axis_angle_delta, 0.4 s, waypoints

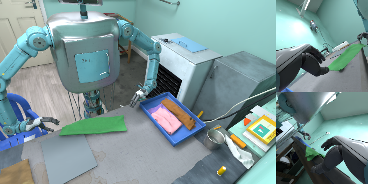R 205 -304 0, 39 76 -53, 25 46 85, 75, tips 15 2 124, 21 92 125, 4 91 126. L 329 169 79, 24 -69 -68, -45 54 -71, 25, tips 15 -27 124, 21 -66 125, 4 -67 125. Base. Camera 945 -253 814, -62 46 -64, 53 84 9

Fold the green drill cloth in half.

right position: 3.1 5.1 -1.4; rotation: -0.16 -0.08 0.98 2.0; gripper: 7.5; thumb: 0.0 0.0 0.0; index: 0.0 0.0 0.0; middle: 0.0 0.0 0.0
left position: 0.0 0.0 0.0; gripper: 2.5; thumb: 0.0 0.0 0.0; index: 0.0 -0.1 0.0; middle: 0.0 0.0 0.0
